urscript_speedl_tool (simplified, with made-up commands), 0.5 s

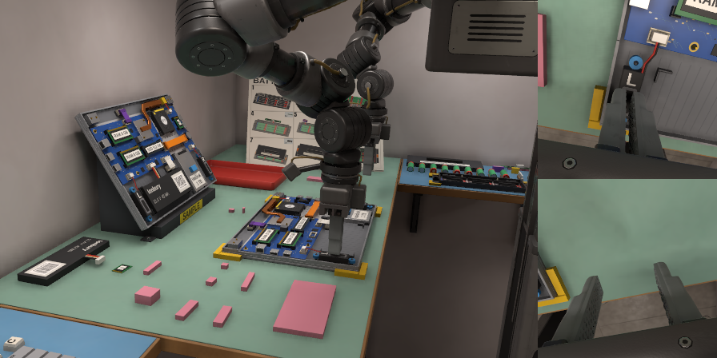R 261 324 1295, 0 100 0, 28 0 96, 50. L 127 361 867, 0 100 0, 27 0 96, 5. Base. Camera 1222, 1 27 96, 100 -3 0

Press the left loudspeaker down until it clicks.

right: speedl(in_tool([0.000, 0.000, 0.000, 0.00, 0.00, 0.00]), a=5)
right: rq_move(139)
left: speedl(in_tool([0.001, 0.001, 0.021, 0.00, 0.00, 0.00]), a=5)
left: rq_move(237)
set_base([0.000, 0.000, 0.000])
